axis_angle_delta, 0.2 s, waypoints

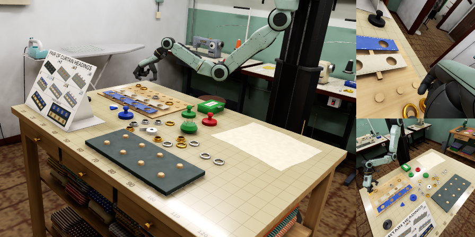R 593 -482 65, 0 1 -100, 81 -59 -1, 29, tips 22 23 129, 22 90 130, 8 52 89, -14 48 80. Base. Camera 1356 1239 595, -47 -80 -37, -87 48 7

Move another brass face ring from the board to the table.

position: -0.1 -2.2 -1.4; rotation: -0.81 -0.19 -0.56 0.7; thumb: 0.0 0.0 0.0; index: 0.0 0.0 0.0; middle: 0.0 0.0 -0.1; ring: 0.0 0.0 -0.2
base: 0.0 0.0 0.0
